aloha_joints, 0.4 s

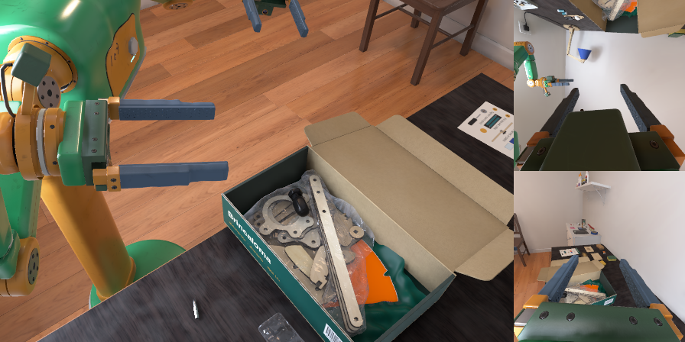R joints 8 53 67 136 -85 88 6, 343 -275 437, 93 33 -16, 34 -94 4, 80. L joints 8 51 11 104 129 -71 133, 377 143 317, 33 -94 -7, 91 34 -24, 80. Torso joints 781. Camera 435 -583 757, -9 65 -76, 99 14 1
[0.148, 0.888, 0.191, 1.812, 2.252, -1.232, 2.313, 1.00, 0.136, 0.926, 1.164, 2.378, -1.479, 1.530, 0.100, 1.00, 0.781]

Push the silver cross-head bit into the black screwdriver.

[0.223, 0.869, 0.136, 1.759, 2.245, -1.289, 2.233, 0.71, 0.127, 0.930, 1.157, 2.377, -1.490, 1.535, 0.107, 0.77, 0.781]
